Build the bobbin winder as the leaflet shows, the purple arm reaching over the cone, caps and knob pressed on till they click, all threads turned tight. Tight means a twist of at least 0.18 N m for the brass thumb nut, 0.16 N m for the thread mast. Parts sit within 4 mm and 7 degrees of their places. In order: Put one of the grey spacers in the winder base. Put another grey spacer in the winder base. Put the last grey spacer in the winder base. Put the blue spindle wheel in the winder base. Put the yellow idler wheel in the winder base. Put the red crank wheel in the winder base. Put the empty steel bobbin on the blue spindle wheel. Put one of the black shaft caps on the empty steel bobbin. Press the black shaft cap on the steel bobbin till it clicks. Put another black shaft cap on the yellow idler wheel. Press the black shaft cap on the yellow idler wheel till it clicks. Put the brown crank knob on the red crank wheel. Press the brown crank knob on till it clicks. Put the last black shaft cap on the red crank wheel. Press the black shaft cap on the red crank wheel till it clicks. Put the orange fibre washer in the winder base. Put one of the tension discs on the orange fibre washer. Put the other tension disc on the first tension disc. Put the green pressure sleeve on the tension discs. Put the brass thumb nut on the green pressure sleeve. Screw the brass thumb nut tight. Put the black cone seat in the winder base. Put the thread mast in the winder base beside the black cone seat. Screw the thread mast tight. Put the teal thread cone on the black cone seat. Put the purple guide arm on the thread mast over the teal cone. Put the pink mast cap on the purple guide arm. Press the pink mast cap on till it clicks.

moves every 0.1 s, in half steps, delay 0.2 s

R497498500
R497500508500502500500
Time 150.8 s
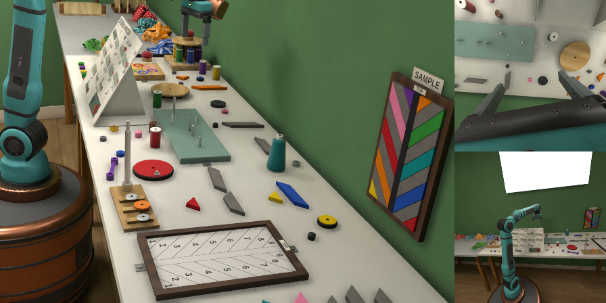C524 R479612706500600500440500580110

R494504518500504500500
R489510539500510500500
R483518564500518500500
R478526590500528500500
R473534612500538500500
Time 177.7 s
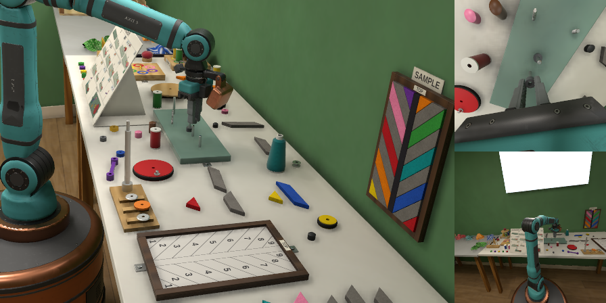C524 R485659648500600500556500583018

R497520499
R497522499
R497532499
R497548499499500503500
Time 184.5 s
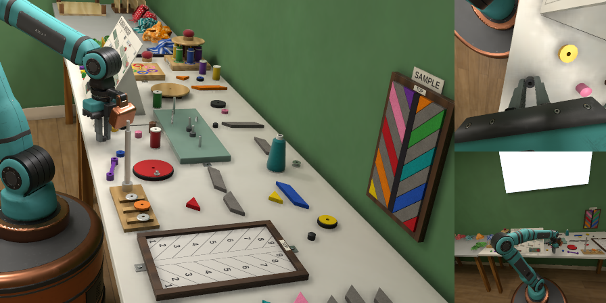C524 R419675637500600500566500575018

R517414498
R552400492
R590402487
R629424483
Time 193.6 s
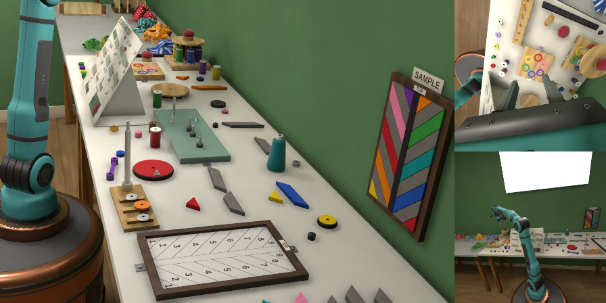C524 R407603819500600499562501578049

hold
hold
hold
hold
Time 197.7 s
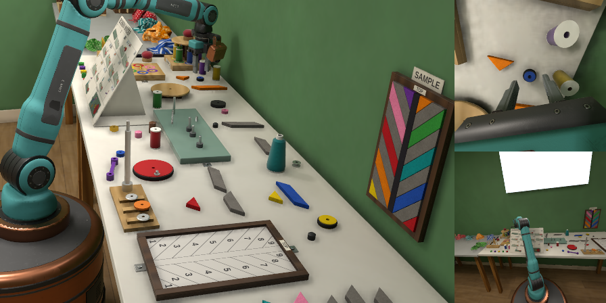C524 R483667808500600500575500566049

R498528496
R498532496
R498530496
R498524499
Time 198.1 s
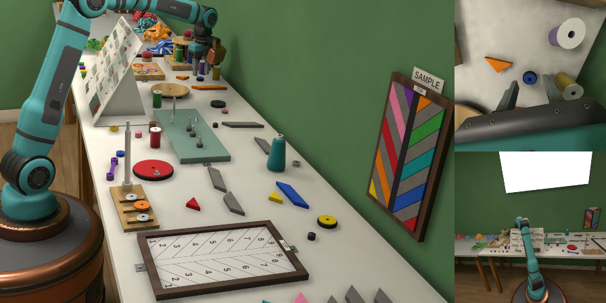C524 R483671808500600500575500566049

R498518499
hold
hold
hold
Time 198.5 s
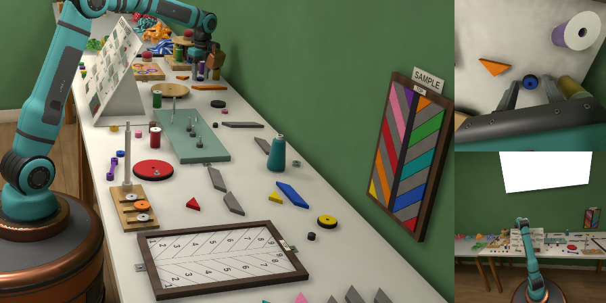C524 R483675808500600500575500566049

R500498497500500500460
R500498497500500500460
R500498500500500500460
R500498500502500501490
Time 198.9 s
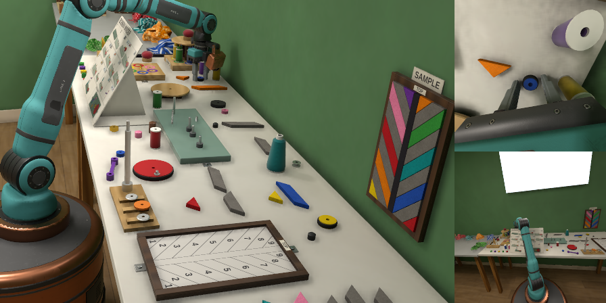C524 R483675807500600500575500566033

R500498500502500501490
R500498497500500500490
hold
hold
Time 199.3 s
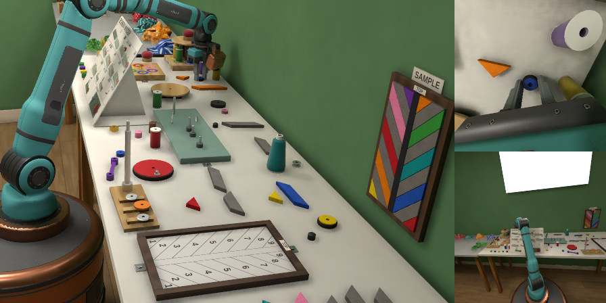C524 R483675808500600500575500566030

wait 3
R498484499
R498466496
R499434489
R500408473
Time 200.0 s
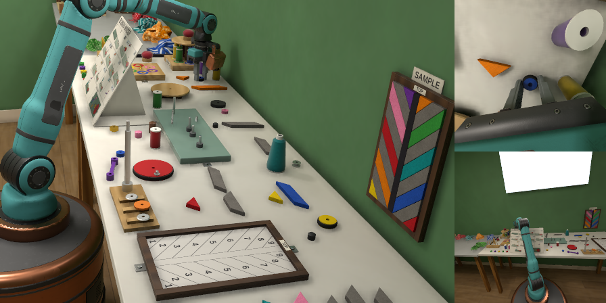C524 R483675807500600500575500566030

R498396435
R498398395
R499420356
R497442336
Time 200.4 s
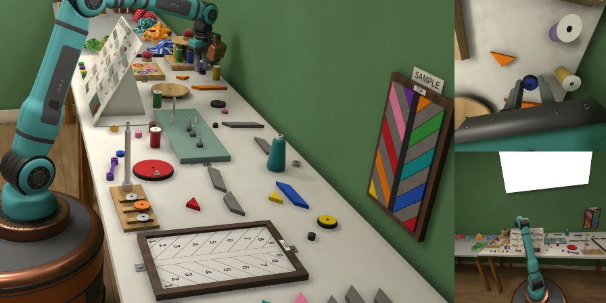C524 R483663804500600500575500566030

R498466326
R498480323
R499488321
R499494321
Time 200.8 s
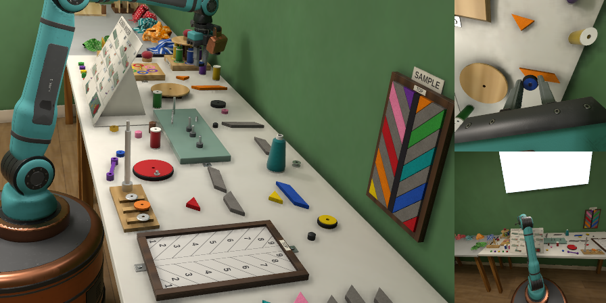C524 R482652780500600501575500566030

R497496320
R497498320
R497498320
R497500320
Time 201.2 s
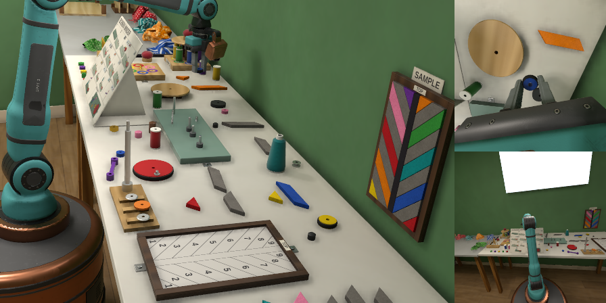C524 R482651752500600501575499566030

R497500320
R497500320
R497498320
R499498321
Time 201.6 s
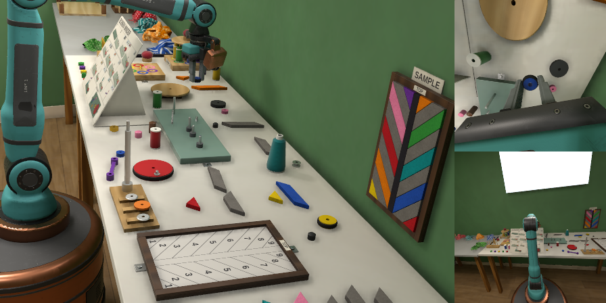C524 R482651723500600501575499566030

R497498320
R497500323
R498504329
R497508341
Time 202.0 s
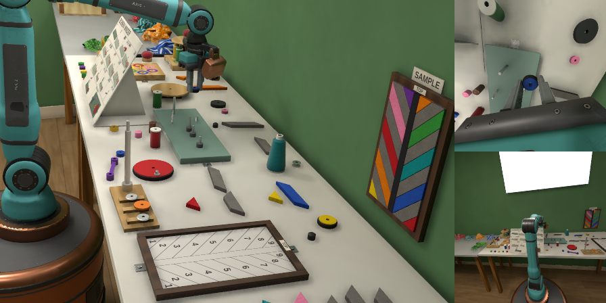C524 R482651694500600501575499566030

R499514364
R498518390
R499522425
R498522453
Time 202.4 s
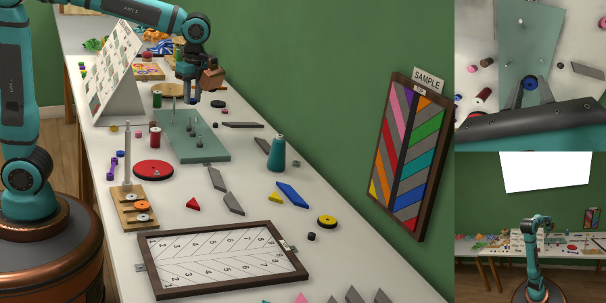C524 R482652668500600501576499566030

hold
hold
R500500497500500500500
R498498499
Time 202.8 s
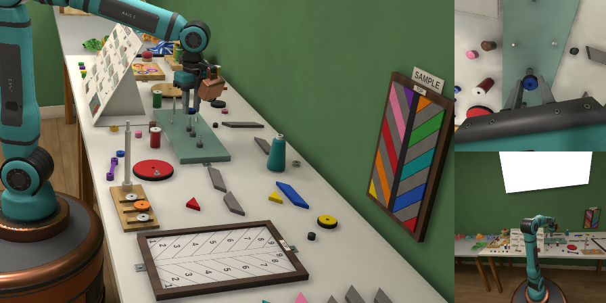C524 R482656658500600500575500566030

hold
hold
hold
hold
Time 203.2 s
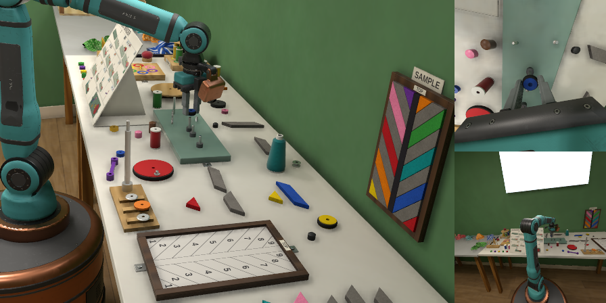C524 R482656658500600500575500566030

R497498503
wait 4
R494500500
R494504500
R494510500
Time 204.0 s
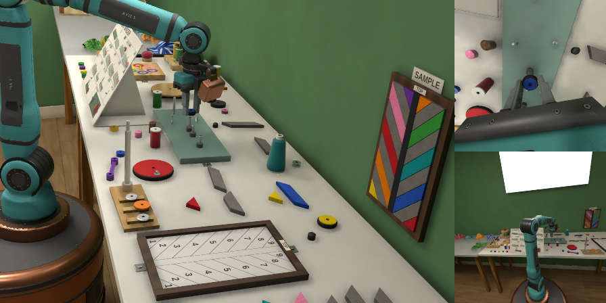C524 R482656658500600500575500566030

R496516502
R497520500
R497522500
R497530500
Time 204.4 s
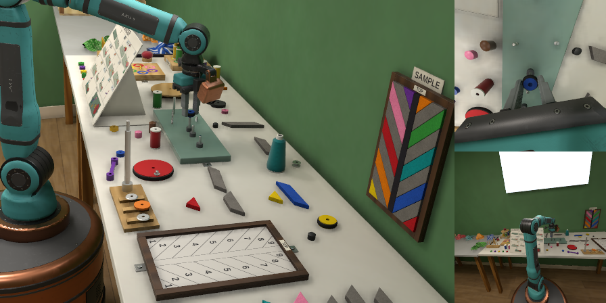C524 R481658658500600500575500566030

R497536500
R497534500
R497526500
R497516500
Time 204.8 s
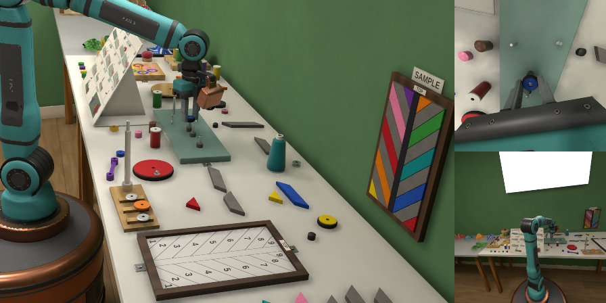C524 R481663658500600500575500566030

R497510500
R497506500
hold
hold
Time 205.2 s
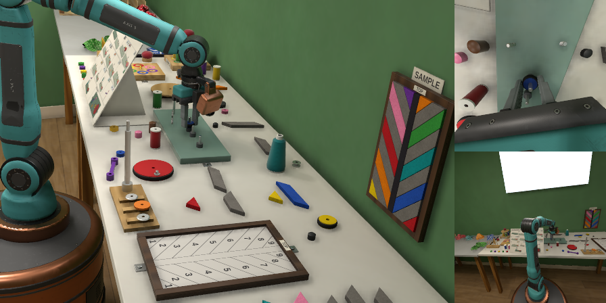C524 R481667658500600500575500566030

hold
R497498500498500499510
hold
hold
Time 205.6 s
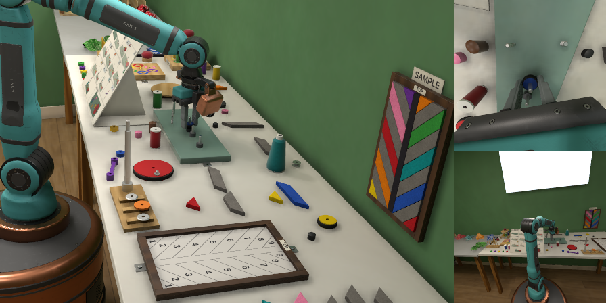C524 R481667658500600500575500566030

R497498500500500500500
R499496502
R497484500
R497468500
R497436500
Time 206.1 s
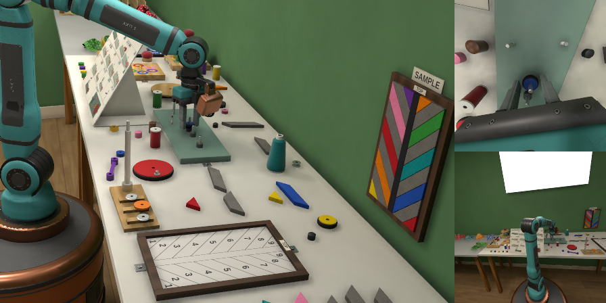C524 R481667658500600500575500566040

R497412500
R497404500
R497414500
R499450502
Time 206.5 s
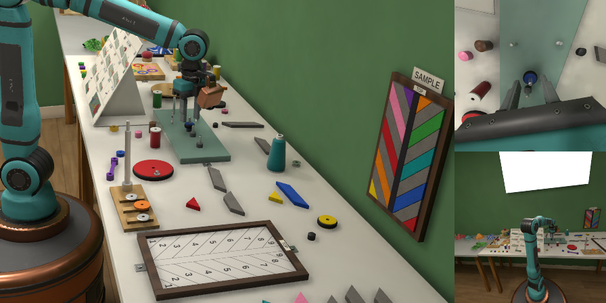C524 R481660658500600500575500566040

R499486502
hold
hold
R497500500
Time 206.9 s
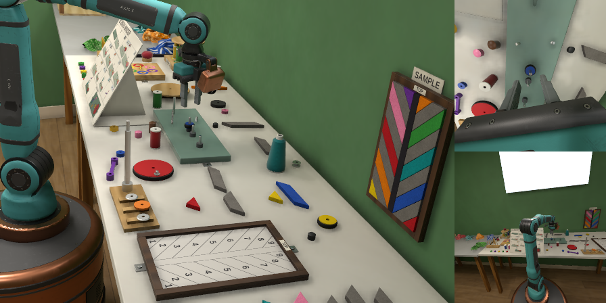C524 R481650658500600500575500566040

hold
hold
R497498500 B499498500
B494491500
B487481500
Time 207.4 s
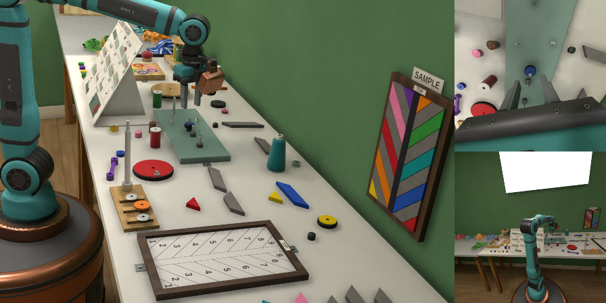C524 R481651658500600500575500566040

B480470500
B474461500
B470453501
B466447501
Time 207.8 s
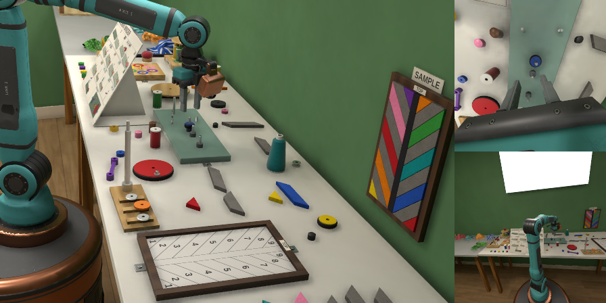C524 R482651648500600500575500566040

B463442500
B461440500
B461440500
B462443501
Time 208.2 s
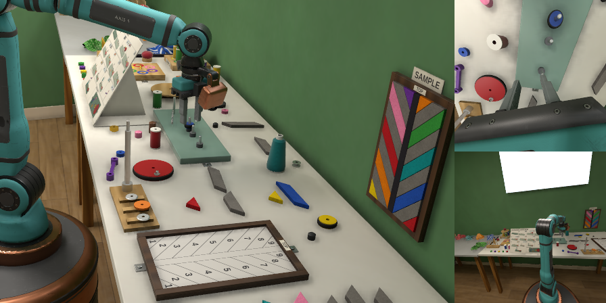C524 R483651623500600500575500566040

B465447500
B469452500
B474460500
B480469501
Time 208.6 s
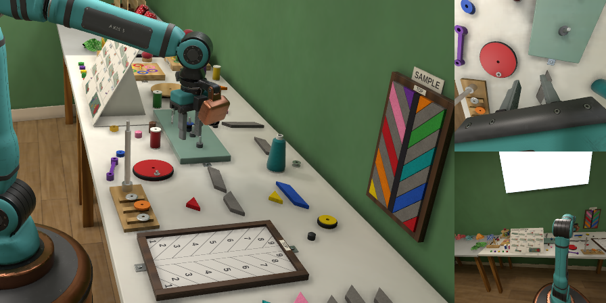C524 R485651596500600500575500566040

B487479500
B494490500
hold
hold
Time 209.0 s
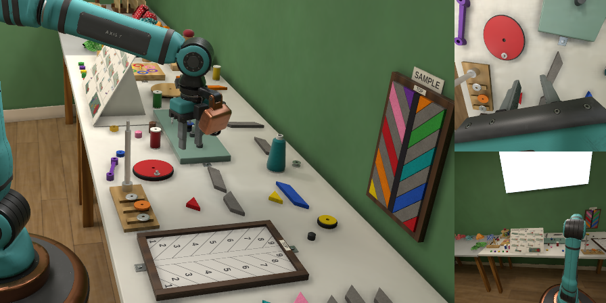C524 R486651582500600500575500566040

hold
hold
hold
hold
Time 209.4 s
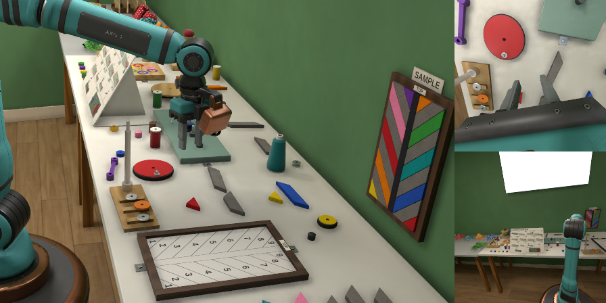C524 R486651583500600500575500566040

R510498495
R523498489
R552498474
R578498462
R608500446
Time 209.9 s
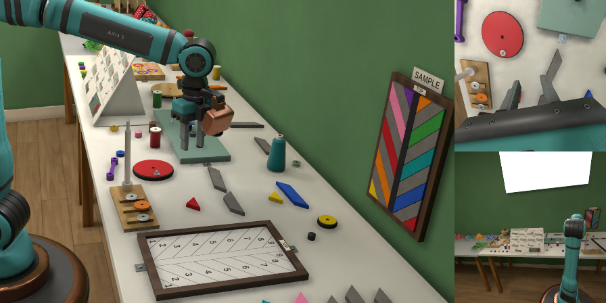C524 R488651581500600500575500566040

R632500437
R644502429
R650500429
R650500429
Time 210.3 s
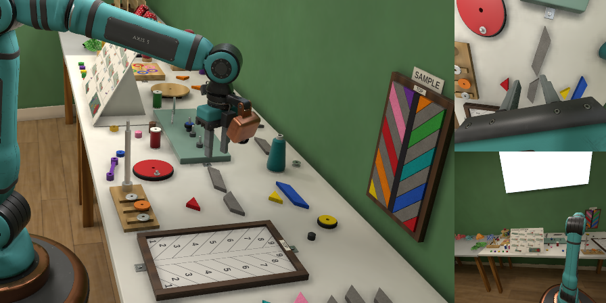C524 R506651573500600500575500566040

R651500428498500499525
R651502428
R651504428
R651510428
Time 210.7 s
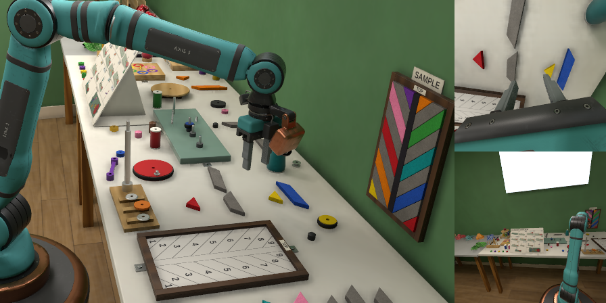C524 R531651561500600500575500566063

R647518429
R637532434
R620544443501502498500
R591554457
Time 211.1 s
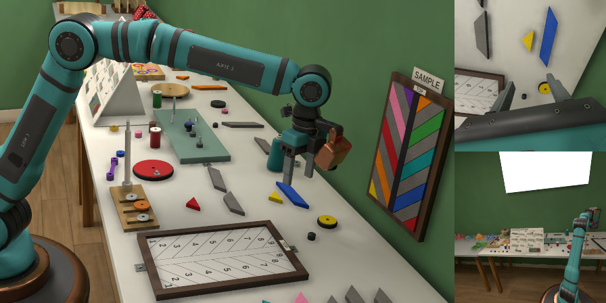C524 R556654550500600500575500566065

R563558470
R534550482
R515538492
R503522497
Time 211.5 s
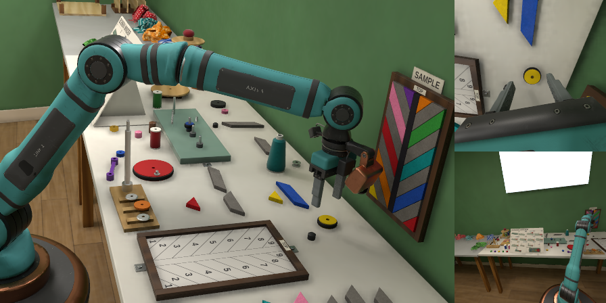C524 R571663543500600501576500565065

hold
hold
hold
hold
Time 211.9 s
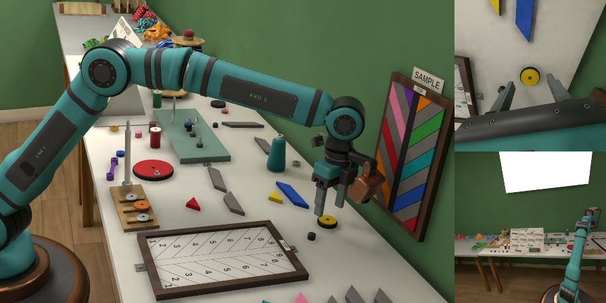C524 R572667542500600500576500565065

R498502499
R498510499
R500520497
R498526496499498502500
R498530496
R497530497
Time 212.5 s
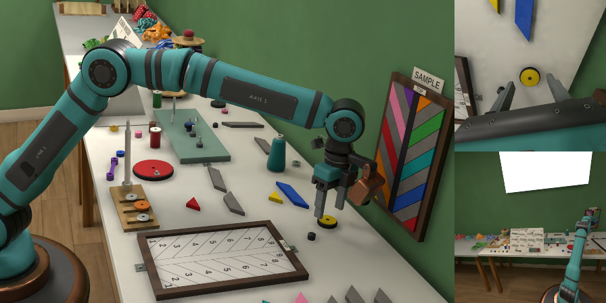C524 R572669542500600500576500565065

R497524500
R497516500
hold
hold
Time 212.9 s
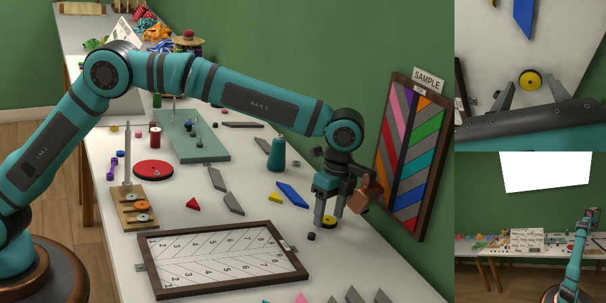C524 R572674541499600500575501566065

hold
R499496502500500497460
R499496502500500497460
R497496500500500500460
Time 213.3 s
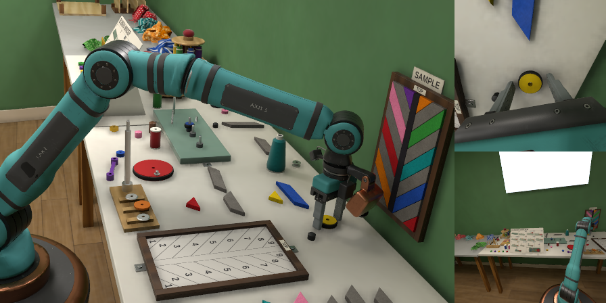C524 R572675541499600500575501566065

R497496500500500500460
R497498500500500500490
R497496500500500500490
R497496500500500500490
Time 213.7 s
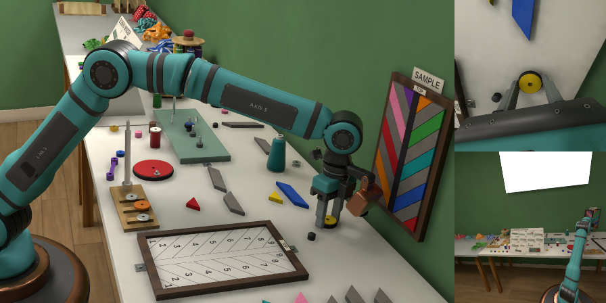C524 R572675541500600500575500566047

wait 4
R497484500
R497470500
R495440506
R487416515
R466400542
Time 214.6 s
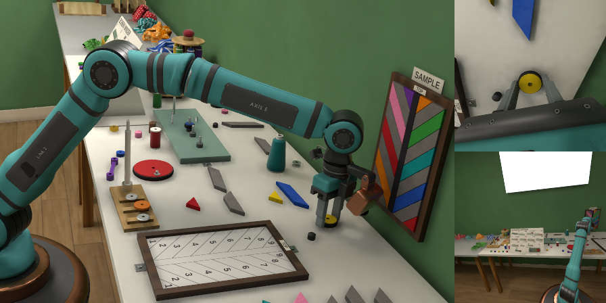C524 R572674541500600500575500566047

R439400569
R416418599
R401440616
R396462624
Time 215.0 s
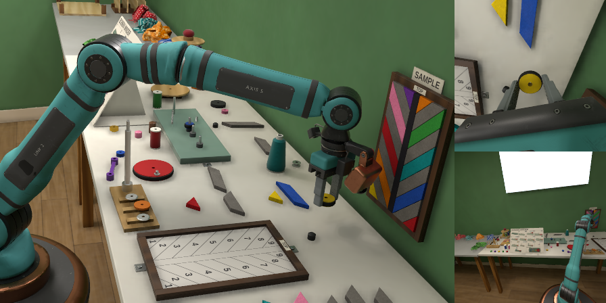C524 R568660546500600500575500566047

R393478627
R392488629
R391494627
R389496629
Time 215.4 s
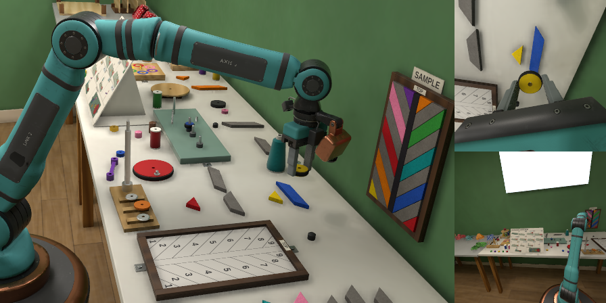C524 R553653565500600499575500566047

R389498629
R391498630
R392500629
R392500629
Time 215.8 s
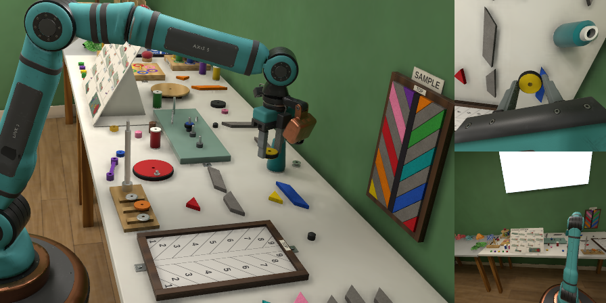C524 R535652586500600499575500566047

R392500629
R391500628
R391500627
R391500628
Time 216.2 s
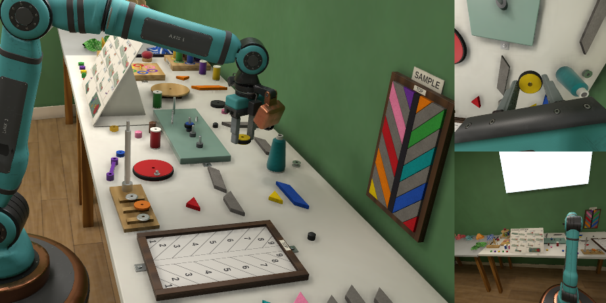C524 R518653607500600499575500566047

R392502629
R397506623
R407508612
R424514593
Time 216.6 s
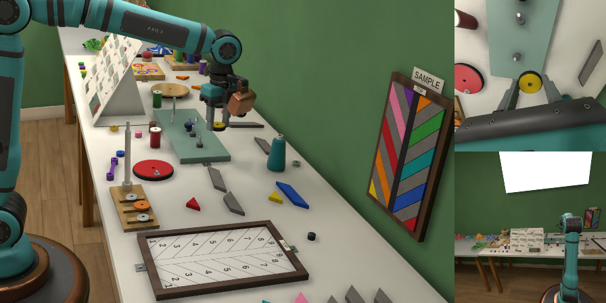C524 R501654628500600499575500566047

R438518573
R459520549
R474520530
hold
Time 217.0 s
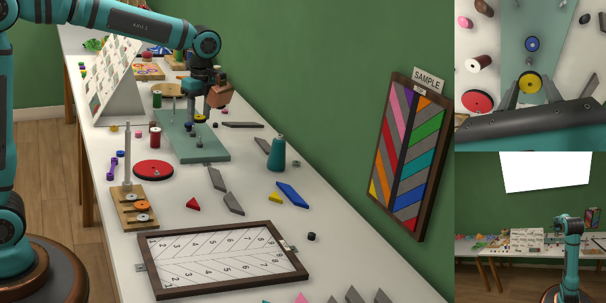C524 R487656644500600499575500566047

hold
hold
hold
R500504500
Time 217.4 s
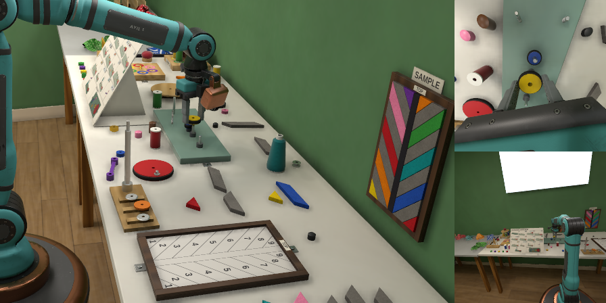C524 R484659648500600500575500566047

R502510501
R502516501
R500518503
R499518502501500498500
R499520502
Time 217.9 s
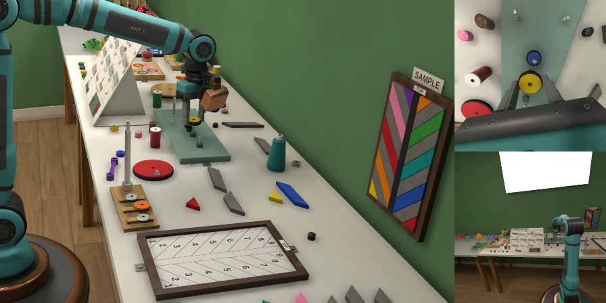C524 R485660648500600500575500566047

R497522500
R497524500
R497520500
R497514500
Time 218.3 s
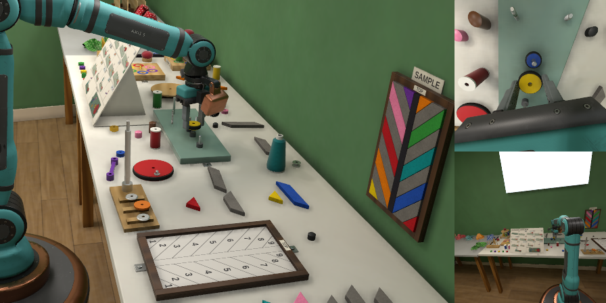C524 R485664648500600500575500566047

R497508500
R497506500
hold
hold
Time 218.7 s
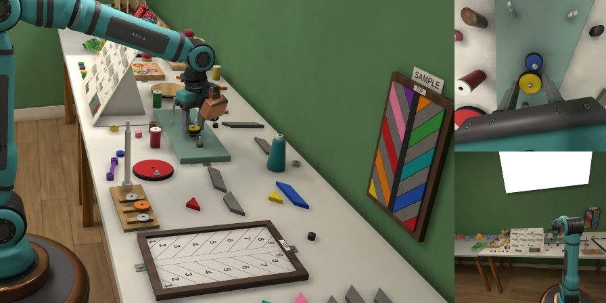C524 R485667648500600500575500566047

hold
R497500500500500500510
R497500500500500500509
hold
hold
